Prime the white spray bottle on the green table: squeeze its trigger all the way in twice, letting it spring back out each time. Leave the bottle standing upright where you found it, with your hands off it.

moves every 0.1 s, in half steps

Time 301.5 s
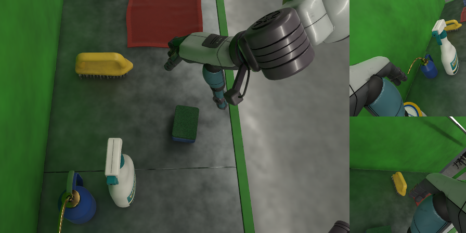C565 R518662343500600500426500567119t521486652i530630654m506630655e626613401 L478660234499600500573500432119t521513652i530370654m506370654e541675138

hold
R497498492500502504500
R493494478501508512500
R489488460499514520500
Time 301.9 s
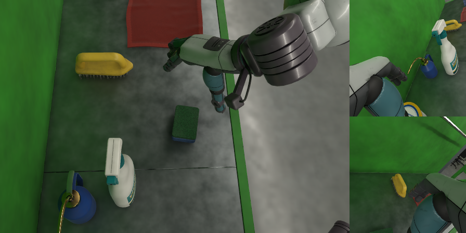C565 R517661341495600500429496570119t521486652i530630654m506630655e626614401 L478660234499600500573500432119t521513652i530370654m506370654e541675138

R484484444500518527500
R481482436500520530500
R480482434500520531500
R483480433500520531500e447488463
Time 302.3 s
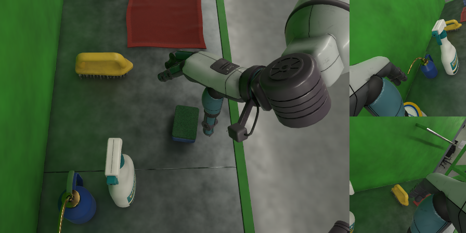C565 R512657328474597502442483579119t521486652i530630654m506630655e617615396 L478660234499600500573500432119t521513652i530370654m506370654e541675138

R484480431500520531500e445456458
R482478430500520531500e443428450
R481480432500522531500e437422438
R480484434500522531500e437422431
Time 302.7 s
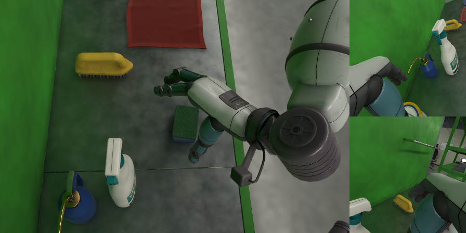C565 R508653314453588507460472587119t521486652i530630654m506630655e606603386 L478660234499600500573500432119t521513652i530370654m506370654e541675138

R479486435500522531500e434424419
R478488439500520531500e436428410
R475488440500520531500e437444409
R473492443500522530500e437492418
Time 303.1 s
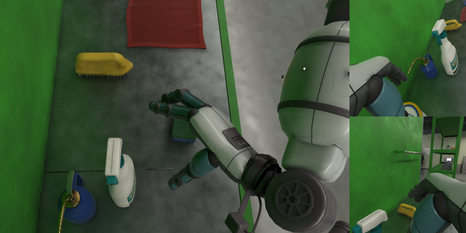C565 R502650302436575515480465591119t521486652i530630654m506630655e593589369 L478660234499600500573500432119t521513652i530370654m506370654e541675138

R471498447500522530500e437534427
R472502458500518527500e448540439
R477502470500514522500e463518449
R489504483500508513500e479504467
